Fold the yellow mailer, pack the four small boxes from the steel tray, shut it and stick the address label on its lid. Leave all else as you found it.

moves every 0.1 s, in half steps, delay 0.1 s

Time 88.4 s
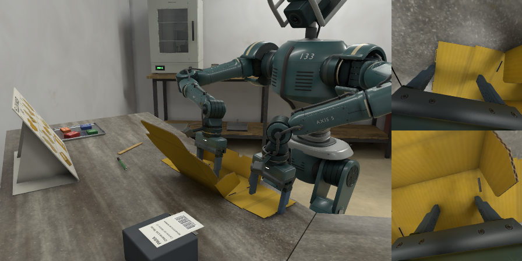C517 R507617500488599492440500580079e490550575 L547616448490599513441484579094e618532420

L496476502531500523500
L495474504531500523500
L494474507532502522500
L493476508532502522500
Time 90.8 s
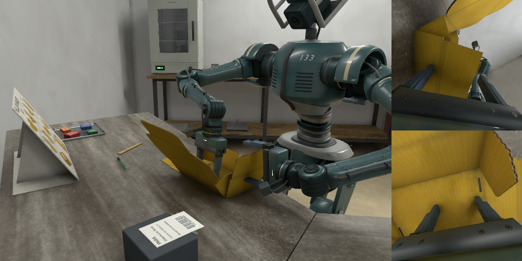C517 R507617500488599491440500580079e490551575 L534592466440508580495400507100e638564426

hold
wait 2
L498504496
L510510480496500495500e512500501
R501518502 L524518462490500492500e525498502
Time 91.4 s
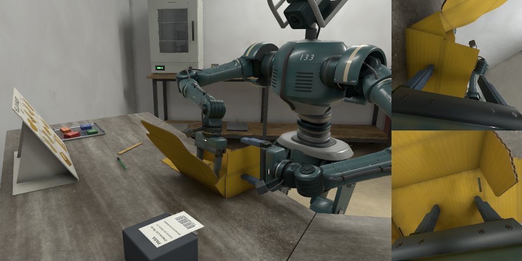C517 R507617500488599491440500580079e490551575 L533591467440505580497400504100e637566426

R501482502 L527530459484500490500e525496502
R501440502 L520536467483500486500e516496501
R498418501500492500500 L511524482489500490500
R498428505502484499500
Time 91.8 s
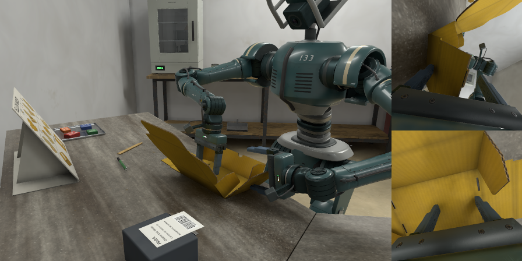C517 R507612500489599492440500580080e489548575 L538597460441518579489402515100e642566427

R495456509504476498500
R494476511503468497500
R495482513503464497500
R495484513504462498500e497484512
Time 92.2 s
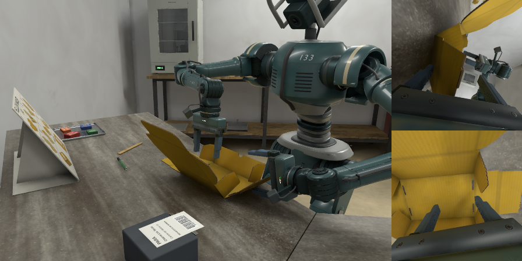C517 R506601502492599492427500568080e488542578 L539598459442521578487402516100e642565427

R496484511504464498500e497484512
R496484511504464498500e498488510
R495484513503464497500e498492514
R495486513503466497505e498492514
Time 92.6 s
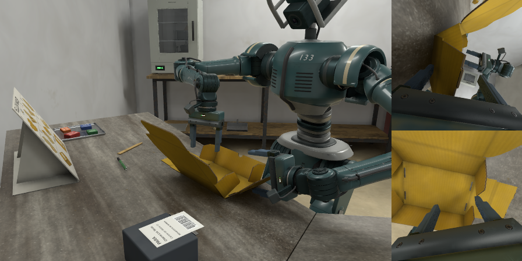C517 R505597504495600492411499545080e488539581 L539598459442521578487402516100e642566427

R492490510504464498500
R489496510504464500505
R490498511503464501500 L500500500
R492500510503464501504
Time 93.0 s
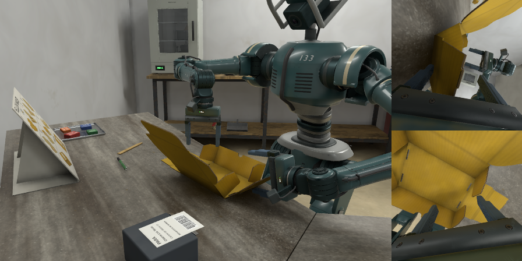C517 R503594507499600494402500519089e487538583 L539598459442521578487402516100e642566427

R492500510503464501500
R491498509503464501504
R491498509503464501500
R489498510503464503505
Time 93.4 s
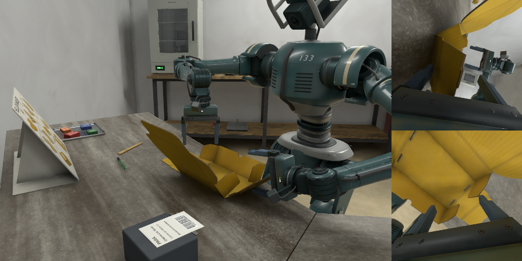C517 R501594509500600495400499492097e487538585 L539598459442521578487402516100e642566427

R490500511503464501500
R490500511503466501504e499492512
R490498511503464501500
R491498509503464501504
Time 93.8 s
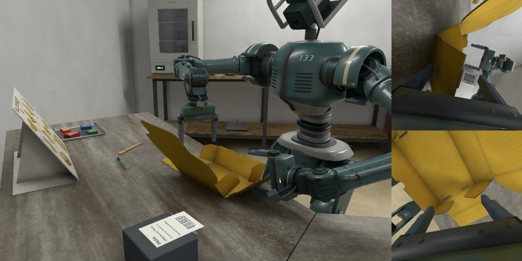C517 R499594511500600497406499465106e487537587 L539598459442521578487402516100e642566427

R489500510503464501500
R489498510503466501500
R494498507501480502500
hold
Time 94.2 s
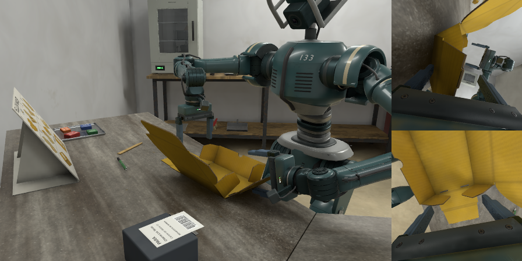C517 R497593513499600499419499441110e487537588 L539598459442521578487402516100e642565427

R500502500500500500500
hold
hold
hold
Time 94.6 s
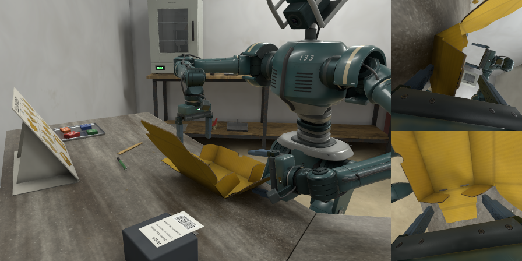C517 R497593514499600499421499439110e487537589 L539598459442521578487402516100e642565427

R502498499 L501500502
R503498501 L502500504
hold
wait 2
R497512499500502500500
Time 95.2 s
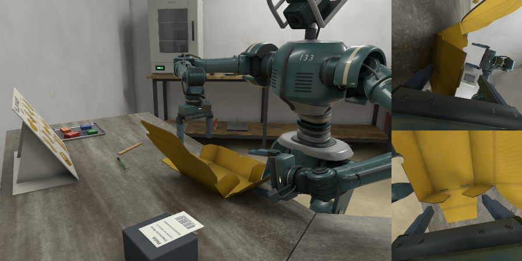C517 R497593514499600499421499439110e487537589 L539598460442521578487402516100e642565427

R495526498500504500500
R497532499
R500532500500502500487
R503522501498500501500
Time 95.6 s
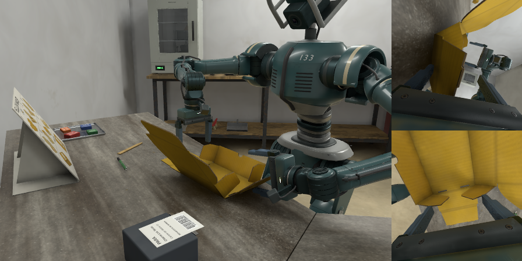C517 R496598514499600499420499441110e487539589 L539598460442521578487402516100e642565427

R507514501498500501478
R507514501
R507516501500500500483
R507518501502498499500
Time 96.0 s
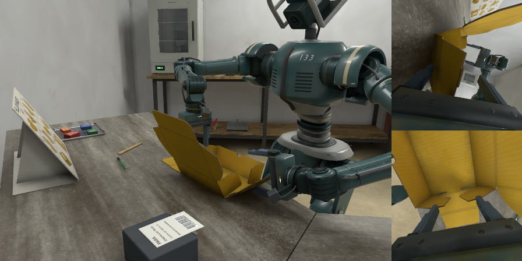C517 R497600514498600498419497441084e487540589 L539598460442521578487402516100e642565427

R508518503502498499484
R508520503503500497500
R507522501505500496486
R508524503506500493500
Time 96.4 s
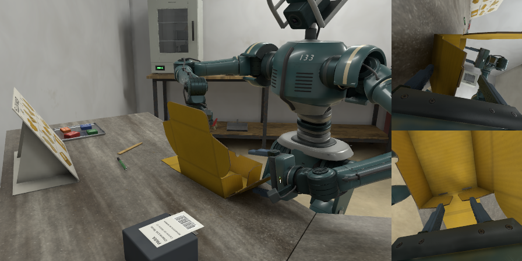C517 R498601514499600498420498440058e487541589 L539598460442521578487402516100e642565427

R507524501507500492500
R505524502506500493500
R503522503
hold
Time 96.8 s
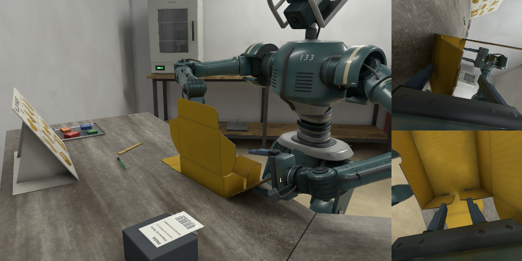C517 R499602514503600501420503440045e487541587 L539598460442521578487402516100e642565427

hold
R502524504502500499497 L493488508510500508500
R501524502501500502494 L489476514521500517500e498540519
R501526502 L489476514526500519500e499554527
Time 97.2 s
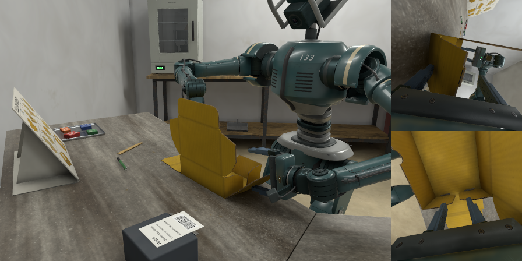C517 R499602513503600501420503440038e487542587 L538596461441514579492401511100e642566427

L489480514527498520500e494556529
R502522504 L482484519527500520500e487558533
R502522504502500499500e500502500 L481490522525500517487e480560538
L485500516516500510500e485544529
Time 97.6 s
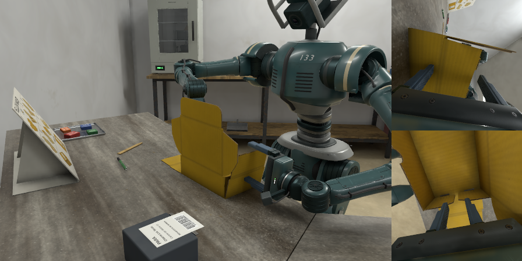C517 R499603513502600501420502440037e487542587 L536592465440489579507401491100e640579434

L491508509506500504475e491524518
L494512505e494516511
L494512505497500499486e496512511
L494512505487500491500e503500501
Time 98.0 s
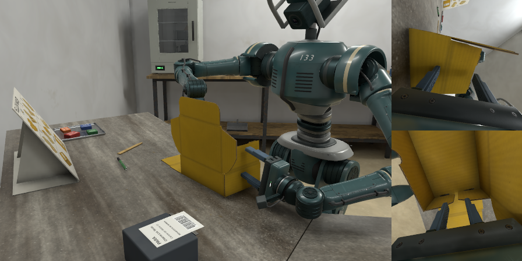C517 R499603513501600500420501440037e487541587 L534594466440484579510401487070e638585438

L493512508477500484493e507488490
L491512509473500480500
L491512509473500480495
L493510508474500481500
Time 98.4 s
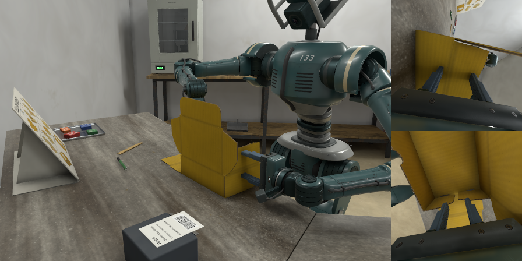C517 R499603513501600500420501440037e487541587 L533596468440505580497400504056e639583436

L493510508472498482500
L493510510469498486500
R499522507502500499500 L493512510467498487497
L494512507468498488500
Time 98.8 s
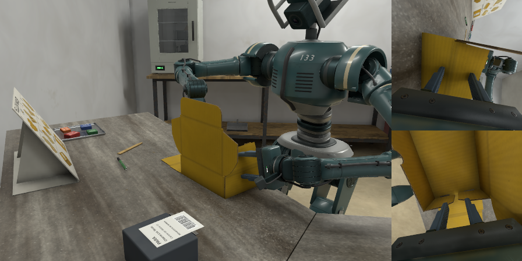C517 R499603513501600500420501440037e487541587 L532598469441530575485405526052e639575431

L494510507468498488500
L495510509468498488500
L494512507468498488500
L494512507468496488500
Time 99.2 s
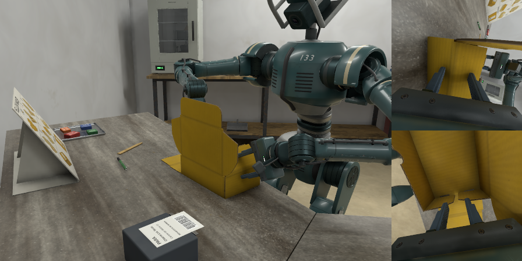C517 R499603513501600500420501440037e487541587 L531599470443551564477415548052e637568427

L494512505467494491497
L494512505467494491497
L492512506467494491500
L491512504468494493500
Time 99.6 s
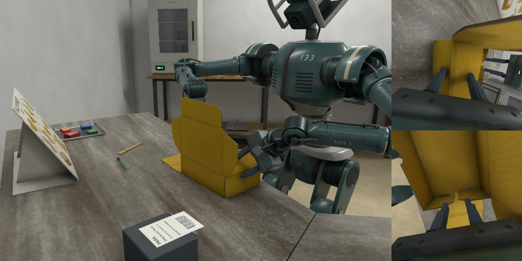C517 R499603513501600500420501440037e487541587 L531600471445569546469431565049e633564425

L491512504468494493500
L490510502468492493500e460492499
L490510502470492492500
L492508502480496496500
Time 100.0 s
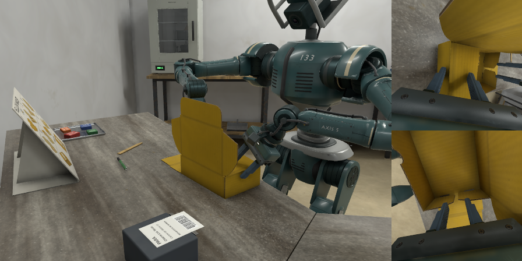C517 R499603513501600500420501440037e487541587 L530602471447581524461451578049e627562424

L494506501
hold
hold
L493510499488494497500
L489514496473488495500
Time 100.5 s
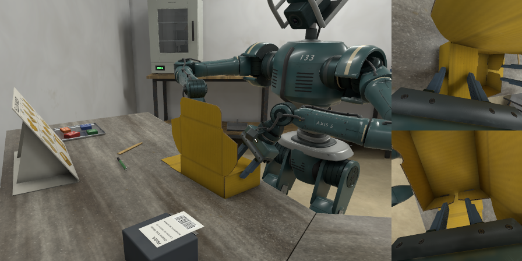C517 R499603513501600500420501440037e487541587 L529602471447583519460456580049e623561424

L487514495468486493500
L489514494470486492500
L488514492468486493500
L488516492468484493487
